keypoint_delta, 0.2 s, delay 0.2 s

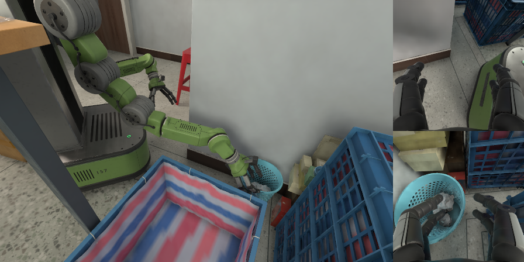R 270 623 433, 68 71 -21, -38 9 -92, 57, tips 18 -37 147, 18 37 147, -18 37 147, -18 -37 147. L -162 552 895, 37 72 -59, -73 -16 -67, 126, tips 18 74 147, 18 -74 147, -18 -74 147, -18 74 147. Camera 856, 3 64 77, 100 -5 0

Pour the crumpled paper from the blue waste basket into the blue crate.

R517542489485504462516497538t500523495i500470493m500470493r500530493 L500500500
